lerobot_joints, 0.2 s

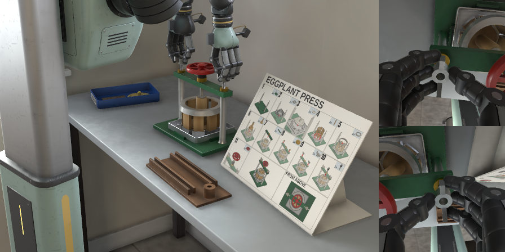R joints 117 12 -127 106 -58 18 -81, 489 -80 240, -1 -7 -100, -16 -98 7, 16, tips 0 -16 144, 23 11 145, 0 18 147, -23 11 145. L joints 112 24 -122 102 -65 14 -113, 526 137 240, 0 2 -100, -15 -99 -2, 16, tips 0 16 145, 23 -10 144, 0 -17 146, -23 -11 145. Torso joints 841. Base. Camera -758 -1177 780, 65 65 -39, 71 -71 0
{"right_j1.pos": 117.4, "right_j2.pos": 12.3, "right_j3.pos": -127.1, "right_j4.pos": 106.4, "right_j5.pos": -57.9, "right_j6.pos": 17.9, "right_j7.pos": -81.0, "right_grip.pos": 13, "right_thumb_x.pos": 0.0, "right_thumb_y.pos": -15.9, "right_thumb_z.pos": 144.2, "right_index_x.pos": 23.0, "right_index_y.pos": 10.7, "right_index_z.pos": 145.2, "right_middle_x.pos": 0.0, "right_middle_y.pos": 18.0, "right_middle_z.pos": 146.6, "right_ring_x.pos": -23.0, "right_ring_y.pos": 10.6, "right_ring_z.pos": 145.3, "left_j1.pos": 112.0, "left_j2.pos": 24.1, "left_j3.pos": -122.2, "left_j4.pos": 102.3, "left_j5.pos": -64.9, "left_j6.pos": 14.4, "left_j7.pos": -113.2, "left_grip.pos": 12, "left_thumb_x.pos": 0.0, "left_thumb_y.pos": 16.0, "left_thumb_z.pos": 144.6, "left_index_x.pos": 23.0, "left_index_y.pos": -10.1, "left_index_z.pos": 144.5, "left_middle_x.pos": 0.0, "left_middle_y.pos": -17.3, "left_middle_z.pos": 146.4, "left_ring_x.pos": -23.0, "left_ring_y.pos": -10.7, "left_ring_z.pos": 144.7, "t1.pos": 840.9, "forward.pos": 0.0, "left.pos": 0.0, "turn_left.pos": 0.0}

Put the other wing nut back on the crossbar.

{"right_j1.pos": 116.4, "right_j2.pos": 12.1, "right_j3.pos": -127.5, "right_j4.pos": 106.1, "right_j5.pos": -57.4, "right_j6.pos": 16.8, "right_j7.pos": -81.0, "right_grip.pos": 1, "right_thumb_x.pos": 0.0, "right_thumb_y.pos": 0.4, "right_thumb_z.pos": 137.5, "right_index_x.pos": 23.0, "right_index_y.pos": 4.2, "right_index_z.pos": 142.8, "right_middle_x.pos": 0.0, "right_middle_y.pos": 2.6, "right_middle_z.pos": 140.8, "right_ring_x.pos": -23.0, "right_ring_y.pos": 3.1, "right_ring_z.pos": 142.4, "left_j1.pos": 111.0, "left_j2.pos": 24.1, "left_j3.pos": -122.5, "left_j4.pos": 102.1, "left_j5.pos": -64.2, "left_j6.pos": 13.4, "left_j7.pos": -113.3, "left_grip.pos": 1, "left_thumb_x.pos": 0.0, "left_thumb_y.pos": 0.3, "left_thumb_z.pos": 138.2, "left_index_x.pos": 23.0, "left_index_y.pos": -3.9, "left_index_z.pos": 141.8, "left_middle_x.pos": 0.0, "left_middle_y.pos": -1.0, "left_middle_z.pos": 139.9, "left_ring_x.pos": -23.0, "left_ring_y.pos": -4.5, "left_ring_z.pos": 142.3, "t1.pos": 841.0, "forward.pos": 0.0, "left.pos": -0.2, "turn_left.pos": 0.0}
